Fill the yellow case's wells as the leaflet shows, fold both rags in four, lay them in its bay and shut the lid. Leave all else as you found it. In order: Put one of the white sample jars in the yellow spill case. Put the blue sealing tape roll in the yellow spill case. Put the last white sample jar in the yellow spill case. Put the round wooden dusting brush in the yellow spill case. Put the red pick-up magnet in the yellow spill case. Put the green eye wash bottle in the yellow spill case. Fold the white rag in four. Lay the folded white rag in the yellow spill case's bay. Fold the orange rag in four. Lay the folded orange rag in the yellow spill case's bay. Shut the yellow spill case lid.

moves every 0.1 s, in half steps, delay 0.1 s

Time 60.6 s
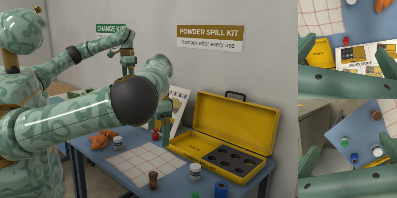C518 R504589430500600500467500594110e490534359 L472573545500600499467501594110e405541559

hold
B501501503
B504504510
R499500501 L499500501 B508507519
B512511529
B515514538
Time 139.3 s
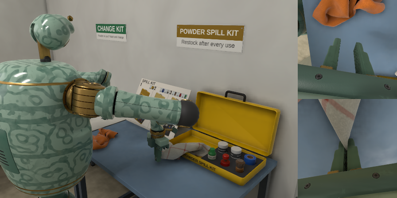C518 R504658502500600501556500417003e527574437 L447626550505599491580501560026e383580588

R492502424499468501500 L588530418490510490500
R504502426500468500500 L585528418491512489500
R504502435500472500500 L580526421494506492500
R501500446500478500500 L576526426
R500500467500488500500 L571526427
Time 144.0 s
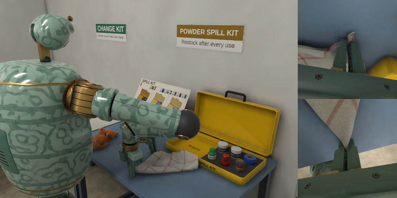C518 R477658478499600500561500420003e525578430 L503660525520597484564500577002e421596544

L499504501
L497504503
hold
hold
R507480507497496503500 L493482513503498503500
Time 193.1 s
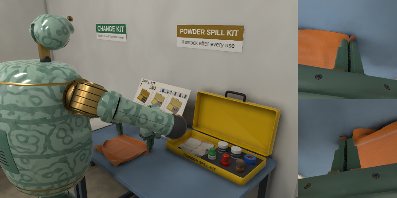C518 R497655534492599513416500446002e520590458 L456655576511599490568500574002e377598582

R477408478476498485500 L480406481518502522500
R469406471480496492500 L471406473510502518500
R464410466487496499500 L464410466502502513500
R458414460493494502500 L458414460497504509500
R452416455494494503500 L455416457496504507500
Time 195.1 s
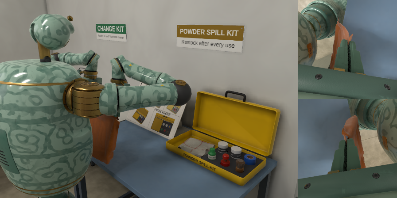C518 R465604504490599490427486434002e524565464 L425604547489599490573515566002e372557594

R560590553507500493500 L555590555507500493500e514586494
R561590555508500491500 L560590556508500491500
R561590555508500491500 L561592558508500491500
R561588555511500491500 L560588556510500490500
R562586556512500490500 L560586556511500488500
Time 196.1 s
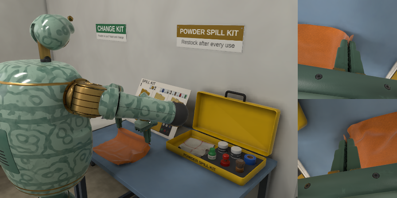C518 R498650534511599509427514433002e521584463 L458650577509599509573487567002e381595582

R538546536505500494511 L538546536507500493511
R532540530 L531538532
R526532528503500500514 L528532526501500499513
R516516518 L519516515
R507504507 L510502507
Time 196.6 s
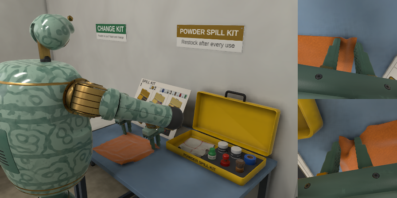C518 R506659541513599511427517434026e518588467 L466660585511599511573484567026e388599577

R504502504 L506498505
R504498504 L506494505
R503482503 L503476503
R499460499501500499514 L499456499501500499514
R487442488500500500500 L486442492500500500500
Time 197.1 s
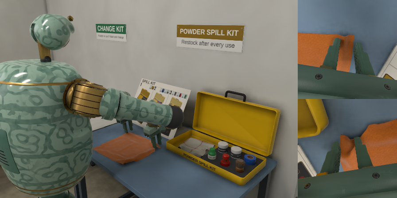C518 R507655542513599511427517434037e519586467 L467655585512599512573483566028e388597579

R477438475499500501500 L470440480
R460454454493500507500 L450454466493500507500
R444472437488500513500 L431472454488500513500
R440480430488502513500 L422482448486500515500
R443484432489502512500 L422486451488500513500
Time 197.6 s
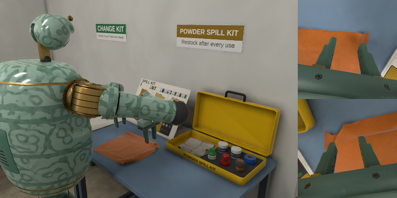C518 R495644528506600505426508433040e523581460 L452644576505600505574492567040e377592585

R452488443490500510500 L437488459490500510500
R465490459492500509500 L455492469492500509500e479496508
R482494478 L477496484
hold
R499500499
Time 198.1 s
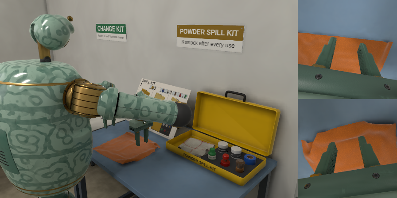C518 R488642519500600500426500433040e524581457 L442642569500600500574500567040e372591587

L499500499
hold
hold
R494504483506500505490 L508502474499498499490
R489508462512500511500 L517504447496498496500
R486512442516498515500e509508412 L525506424494496495500
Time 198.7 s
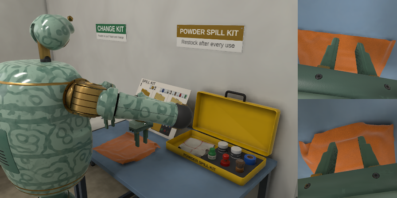C518 R487644515496600504426500433030e524582450 L444643564501600498573500568030e374591586

R481514433520498519500 L530508410493494493500
R481514430522500521500 L531510406494494492500
R481514430522500521500 L531510403494496492500
R483510442517500516500 L531510403491496492500e541530465
R489506459512500511500 L531510403491494492500e540532461
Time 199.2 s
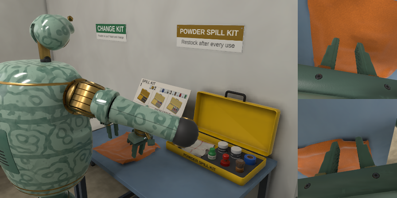C518 R482647497479595523426500432030e523582420 L452646538508599492570500572030e386598579

R494502480506500505500 L530510404491494492500e543530458
R497500494 L530508410491496492500
L526506426494496492500
L518504443496496493500
L509502467
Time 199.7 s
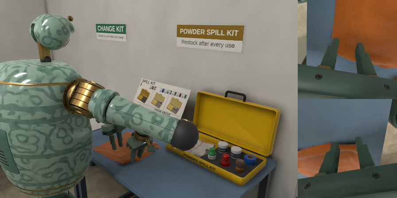C518 R481648495477594525426500432030e522580416 L460648515515598487566500575030e396604569

hold
hold
hold
hold
hold
L500514500
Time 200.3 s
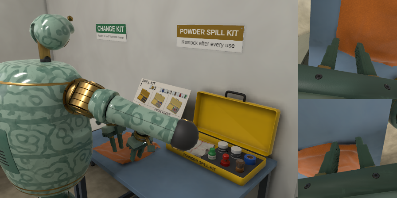C518 R481648495477594525426500432030e522580416 L460648514516598486566500575030e396604568

L500540497
L500550494
L500544494500502500500
L500536497
L500530497
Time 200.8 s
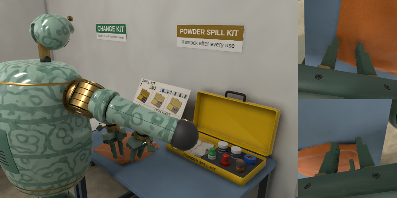C518 R481648495477594525426500432030e522580416 L460659513515598486567500574030e394610564

L500524497
L499518499
L497514500500500500490
L496508502500498500490
L496506502500498500490
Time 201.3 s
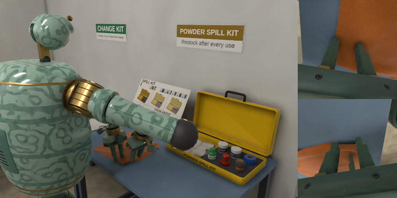C518 R481648495477594525426500432030e522580416 L461661513515598486567500574030e393611564

hold
hold
hold
L497504503501500501490
L499504501501500501490
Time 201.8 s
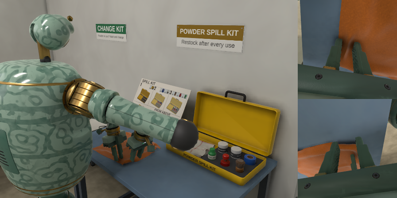C518 R481648495477594525426500432030e522580416 L460661513515598486567501575011e393611564

L500504500500500500495
L499506501500500500495
L499506501500500500495
hold
hold
hold
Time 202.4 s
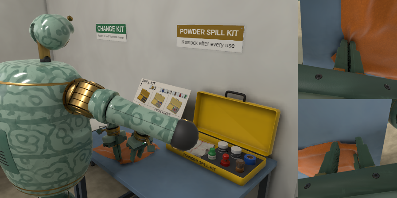C518 R481648495477594525426500432030e522580416 L460661513515598485567501575002e393611564

hold
L500484503494500492500
L499466504485500481500
L499456504479500475500
L500454503478500477500
L500456503480500478500
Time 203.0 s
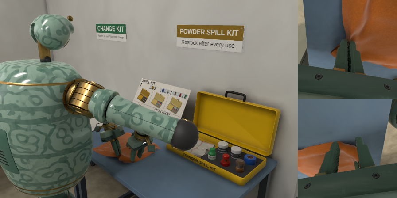C518 R481648495477594525426500432030e522580416 L460652514531591473567500575002e383612569

L500464503484500479500
L500478503490500488500
R499500499 L500492500496500496500
hold
hold
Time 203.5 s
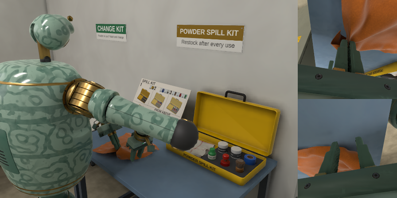C518 R481648495477594525426500432030e522580416 L460647515539585465567500575002e377613571

L499500499
hold
hold
hold
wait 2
L501502499489498497500
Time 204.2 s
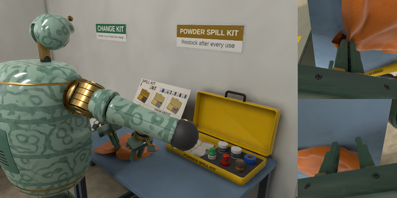C518 R481648495477594525426500432030e522580416 L460647515539585465567500575002e377613571

L501506496479498496500
L500508494473498497500
L501506496472496495500
L501506496470496494500
L501506496470496494500
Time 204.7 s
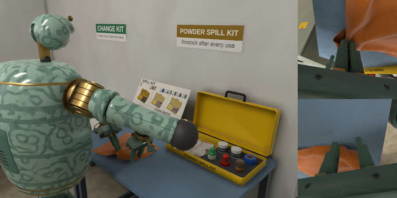C518 R481648495477594525426500432030e522580416 L461649513544573447565516575002e369617569

L501506499473496494500
L501504499477498495500
hold
L500500500497498500500
L500500500
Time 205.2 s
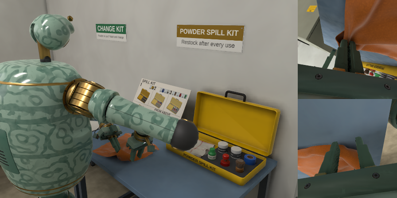C518 R481648495477594525426500432030e522580416 L461650513547562437564526573002e365620567

hold
hold
L498506496513504507500
L500512494527508512500
L500516494536508515500
L498520496537508516500e554484501
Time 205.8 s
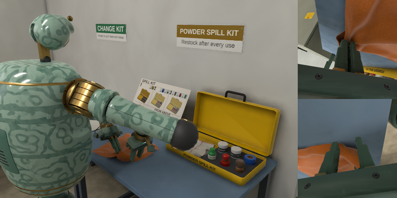C518 R481648495477594525426500432030e522580416 L461652512541572444565520573002e372617568

L499520499537506519500e561482497
L497518500537504522500
L497518503537504524500
L497516503537504524500
L496514504536502523500
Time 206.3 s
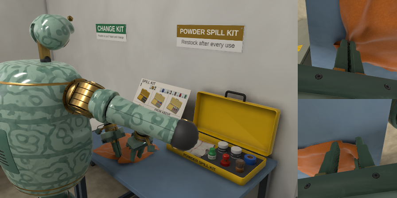C518 R481648495477594525426500432030e522580416 L461657512522594473566506575002e390610567

L496514504532502522507
L497512503522502518500
L499506501515500514515
L499502501
L501500501503500503508
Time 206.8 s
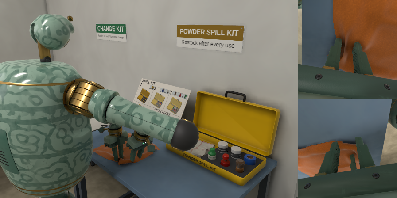C518 R481648495477594525426500432030e522580416 L460660513506600495567500575024e401605563

hold
L501494501
L499474501
L496452504500500500508
L491444521
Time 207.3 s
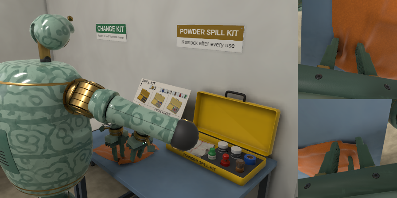C518 R481648495477594525426500432030e522580416 L460657514505600495567500574040e403602565

R499500501500498500510 L484446549
R493500504498482496500 L477464577502502504500e463476548
R489500509498466490500 L473484598503502506500
R485500513500452486500 L471494607
R481500515497442483500 L469494608503500503500
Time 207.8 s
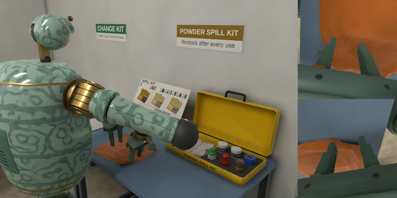C518 R480648496478595520440503420040e523582422 L455647533503600497567500574040e392595578

R479500516495438482500 L469492608504502504500
R481500518495438482500 L472494603504502504500
R484500517498436482500e508492576 L478496581e461494518
R484500517498438482500 L485496554503500503500e475498509
R484498517498438482500 L491498527
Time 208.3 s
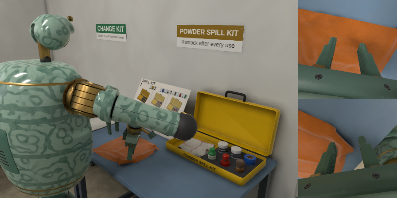C518 R474648501487599506497506400040e525582443 L448645559501600499568500573040e379592585

R484498517497440483500 L497498509
R485500516497448486500
R489500512497462489500
R495498506498480493500
hold
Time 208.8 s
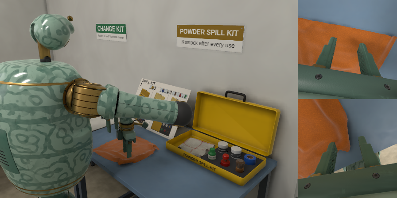C518 R471648505499600500543500410040e524579458 L448645562500600500568500573040e378592585

R499500499
R499500499500500500500
R496502499500502500508
R482514502500510500500
R468528502500518500500
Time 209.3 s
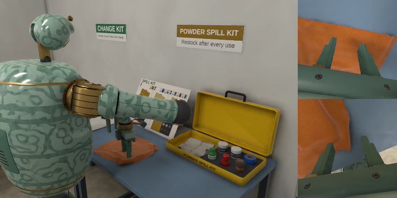C518 R469650505500600500541500409048e523581459 L448645561500600500568500573040e379592585

R466536504501520499500
R472538504503518500500
R484538502
R494534500500502500500
R499520499
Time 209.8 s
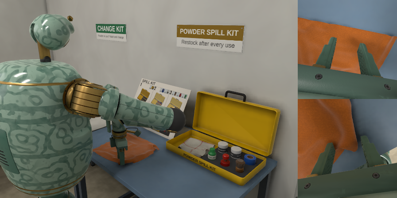C518 R463660506500600500530500405048e519590463 L448645561500600500568500573040e379592585

hold
hold
R500500500
R500500500500500500491
hold
hold
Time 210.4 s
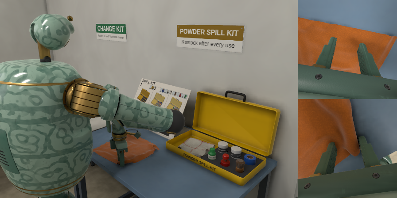C518 R463661506500600500530500405039e519590463 L448645561500600500568500573040e379592585

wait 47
R500498500500500500490
R500496500
R500494500500500500490
R499492499500500500490
R499492499500500500490
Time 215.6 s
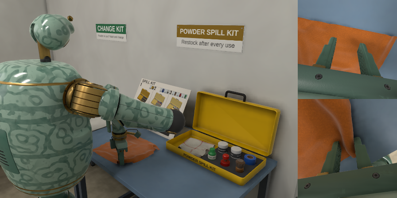C518 R463660506500600500530500405019e519589463 L448645561500600500568500573040e379592585

R500494500500500500490
hold
hold
R500500500500500500495
R500500500500500500495
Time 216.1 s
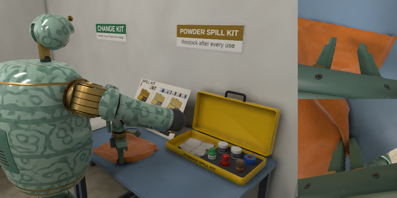C518 R463659506500600500530500405003e519589463 L448645561500600500568500573040e379592585

hold
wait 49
R499498499499500499500
R499492504488502492500
R499484507478502485500
R496478510471502481500
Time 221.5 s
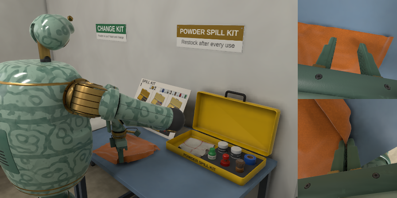C518 R463658507504600494529493405003e517587470 L448645561500600500568500573040e379592585

R497476511467502480500
R499476510467502480500
R499476510470502480500
R497476509471502481500
R497478509474502484500
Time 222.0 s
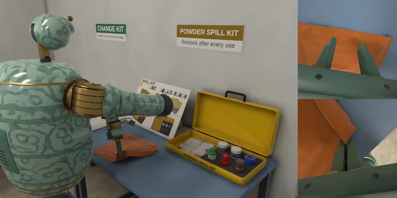C518 R463652510521591465523461411003e506580491 L448645561500600500568500573040e379592585

R499486504484502491500
R499494501
hold
hold
L498510493488498489500
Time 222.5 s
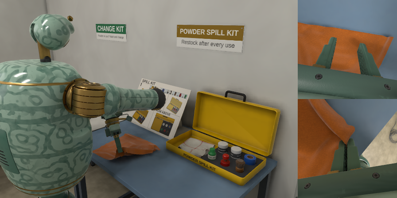C518 R463649511526586456519451415003e503578495 L448645561500600500568500573040e379592585

L498522484478494477500
L498528479472492468500
L501532479472494465500
L501538484481496476500
L501540490493498490500
